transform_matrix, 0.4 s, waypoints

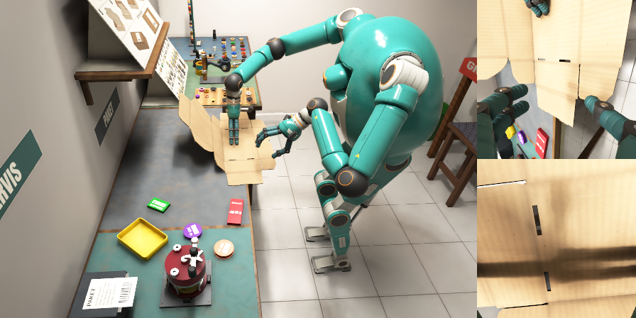R 525 -104 -3, 1 1 -100, -1 100 1, 126, tips 0 -103 125, 12 102 129, -12 102 129. L 405 132 82, 69 1 -72, -72 1 -69, 70, tips 0 44 145, 12 -43 146, -12 -42 146. Base. Camera 550 1109 838, -3 -77 -63, -100 4 0
right matrix: -1.000 -0.008 0.009 0.525 -0.008 1.000 0.013 -0.104 -0.010 0.013 -1.000 -0.003; gripper: 0.126; thumb: 0.000 -0.103 0.125; index: 0.012 0.102 0.129; middle: -0.012 0.102 0.129
left matrix: -0.001 -0.723 0.691 0.405 -1.000 0.007 0.006 0.132 -0.009 -0.691 -0.723 0.082; gripper: 0.070; thumb: 0.000 0.044 0.145; index: 0.012 -0.043 0.146; middle: -0.012 -0.042 0.146
base: 0.000 0.000 0.000

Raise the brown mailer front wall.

right matrix: -1.000 -0.007 0.000 0.524 -0.007 1.000 -0.011 -0.107 0.000 -0.011 -1.000 -0.012; thumb: 0.000 -0.101 0.126; index: 0.012 0.097 0.133; middle: -0.012 0.101 0.129
left matrix: 0.001 -0.663 0.748 0.370 -1.000 0.010 0.010 0.057 -0.014 -0.748 -0.663 0.048
